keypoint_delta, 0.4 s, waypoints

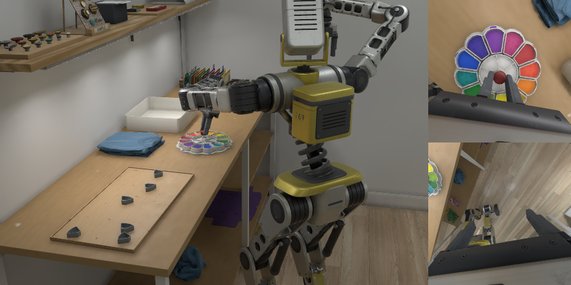R 424 434 2085, 0 100 0, 88 0 47, 110. L -57 741 2063, -24 97 -10, -38 0 93, 26. Base. Camera 1588, -1 36 93, 100 2 0

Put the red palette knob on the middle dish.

R500500500 L499504502503500489502500504 B501500500
